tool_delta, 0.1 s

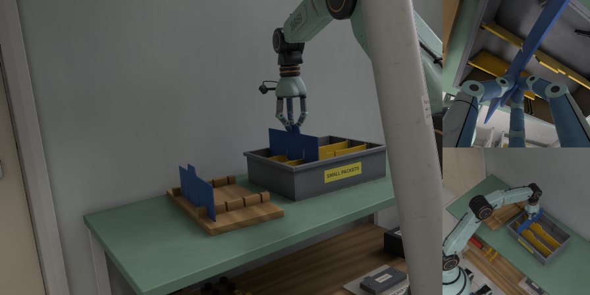R 196 199 1158, -1 100 -1, 89 1 46, 0, tips 0 -9 146, 6 5 145, -5 4 145. Base. Camera 382, -2 21 98, 100 8 0

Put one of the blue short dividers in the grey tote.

R500500515500500500532t500526482i471482473m528481473 B500500500
